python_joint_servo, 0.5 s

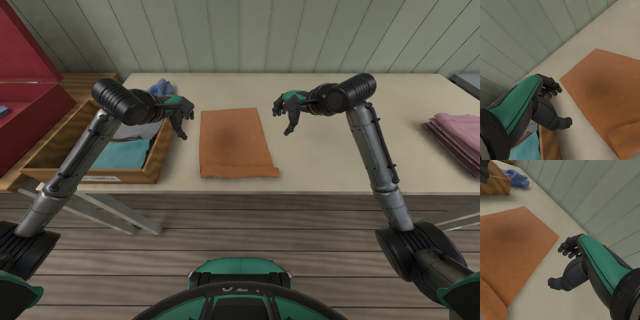R joints 33 26 -18 119 31 -83 16, 539 -130 126, 15 12 -98, 94 30 18, 62, tips 15 8 125, 21 85 125, 4 85 125, -13 86 122, -28 88 109. L joints 34 40 -24 126 28 -82 38, 520 164 126, 17 -8 -98, -98 8 -18, 62, tips 15 -9 125, 21 -85 125, 4 -85 125, -12 -86 121, -28 -88 109. Torso joints 221. Base. Head 0 45. Camera 145 0 461, 59 0 -81, 0 -100 0
right.servo_j([0.574, 0.451, -0.307, 2.084, 0.534, -1.447, 0.279])
right.gripper.move(0.062)
right.move_thumb(0.015, 0.008, 0.125)
right.move_index(0.021, 0.085, 0.125)
right.move_middle(0.004, 0.085, 0.125)
right.move_ring(-0.013, 0.086, 0.122)
right.move_little(-0.028, 0.088, 0.109)
left.servo_j([0.587, 0.705, -0.418, 2.202, 0.497, -1.439, 0.663])
left.gripper.move(0.062)
left.move_thumb(0.015, -0.009, 0.125)
left.move_index(0.021, -0.085, 0.125)
left.move_middle(0.004, -0.085, 0.125)
left.move_ring(-0.012, -0.086, 0.121)
left.move_little(-0.028, -0.088, 0.109)
torso.move(0.221)
base.move(0.000, 0.000, 0.000)
head.move(0.002, 0.786)

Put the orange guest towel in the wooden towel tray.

right.servo_j([0.762, 0.326, -0.423, 1.816, 0.468, -1.437, 0.282])
right.move_thumb(0.015, 0.008, 0.124)
left.servo_j([0.756, 0.570, -0.510, 1.955, 0.482, -1.446, 0.612])
left.move_little(-0.027, -0.088, 0.109)
head.move(0.002, 0.785)
